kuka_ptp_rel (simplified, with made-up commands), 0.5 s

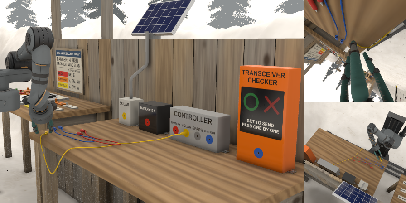R joints -20 114 62 139 23 39 -114, 296 41 42, 35 70 -62, -27 -56 -79, 56. Torso joints 792. Base. Camera -397 -1595 452, 63 76 -16, 77 -64 0

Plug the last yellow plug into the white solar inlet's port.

PTP_REL {A1 -2.02, A2 1.61, A3 2.13, A4 -0.54, A5 4.57, A6 -0.84, A7 -2.45}
GRIP(26.3)
